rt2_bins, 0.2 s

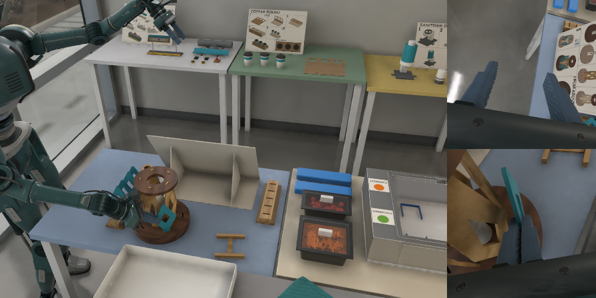R 634 -400 103, 74 27 -61, 35 -94 0, 3. L 710 251 513, 62 -17 -77, -26 -97 1, 58. Base. Camera 852 -1398 1055, 1 83 -56, 100 -3 -2

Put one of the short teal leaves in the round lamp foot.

0 128 128 124 128 128 128 255 128 128 128 128 128 128 121 128 128 128
